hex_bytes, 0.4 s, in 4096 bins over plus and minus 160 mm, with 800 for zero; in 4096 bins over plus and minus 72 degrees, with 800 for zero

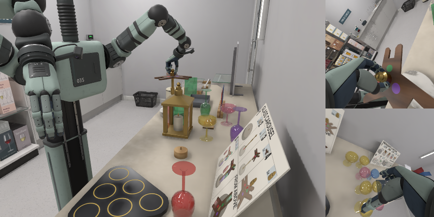R -214 165 394, -1 100 0, 46 0 -89, 81, tips 13 -10 103, 18 89 104, 3 90 105, -11 90 102. L 57 235 1324, 1 100 0, 78 -1 -63, 24, tips 13 -20 104, 20 -58 105, 6 -57 105, -8 -34 53. Base. Camera 513, 0 33 94, 100 1 0

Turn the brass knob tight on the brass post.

8008008008008008000008008008008008008008008008008008008008008008007FD7F99FDE447F67E67FC7FC81A7FA7F38237F38007FF7EF800800800
